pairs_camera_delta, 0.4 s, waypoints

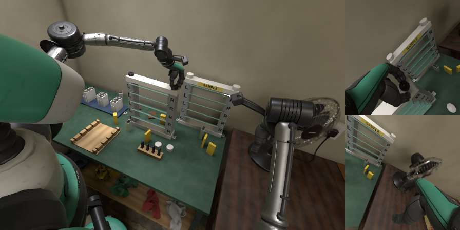R 262 96 506, -8 79 61, 64 -43 64, 66, tips 15 6 125, 23 87 126, 6 87 126, -10 40 66, -21 39 60. L 16 -144 802, -9 78 61, -61 45 -66, 34, tips 16 -22 125, 24 -71 125, 6 -71 125, -10 -40 64, -21 -39 58. Base. Camera 721, 10 -78 -62

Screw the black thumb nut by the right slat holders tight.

R: position x=+1 y=+0 z=+0 grip=-1 thumb thumb_x=+0 thumb_y=+0 thumb_z=+0 index index_x=+0 index_y=+0 index_z=+0 middle middle_x=+0 middle_y=+0 middle_z=+0 ring ring_x=+0 ring_y=+0 ring_z=-1 little little_x=+0 little_y=+0 little_z=+0 | L: position x=+2 y=+0 z=+1 rotation rx=+4.0 ry=-36.9 rz=-28.4 grip=-1 thumb thumb_x=-1 thumb_y=+0 thumb_z=+0 index index_x=+0 index_y=+0 index_z=+0 middle middle_x=+0 middle_y=+0 middle_z=+0 ring ring_x=+0 ring_y=+0 ring_z=+2 little little_x=+0 little_y=+0 little_z=+2 | base forward=+0 left=+0 turn_left=+0.0
